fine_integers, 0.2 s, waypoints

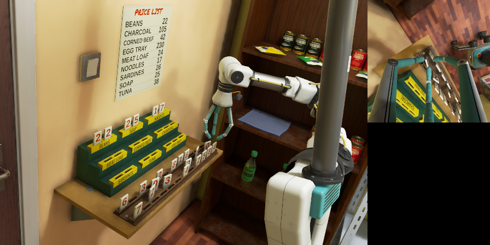R 563 -349 87, 0 0 -100, -66 75 0, 28, tips 0 -21 199, 18 10 199, -18 10 199. Base. Camera -80 733 711, 54 -72 -43, -74 -65 17
56330,-34855,8654,-11010,29362,19,2830,0,-2062,19930,1767,1017,19924,-1780,1048,19929,0,0,0

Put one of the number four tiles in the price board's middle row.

55578,-35187,6902,-10994,29459,18,2852,0,-1986,19900,1734,1070,19903,-1721,1030,19920,-8,-5,-2
